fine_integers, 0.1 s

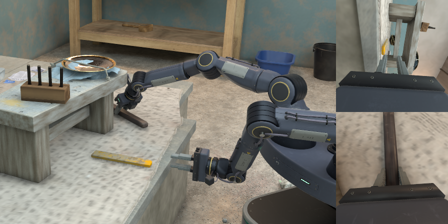R 418 -860 19, 13 -60 -79, -98 -21 0, 33. L 451 -305 42, 73 -68 0, 0 0 100, 26. Camera 1256 1070 878, -45 -81 -38, -88 47 4
41800,-86044,1898,20539,-16552,7014,3311,45061,-30516,4202,14751,6450,6433,2590

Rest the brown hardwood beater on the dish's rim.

41800,-86035,2184,20570,-16508,7042,0,45063,-30519,4206,14750,6448,6432,2590
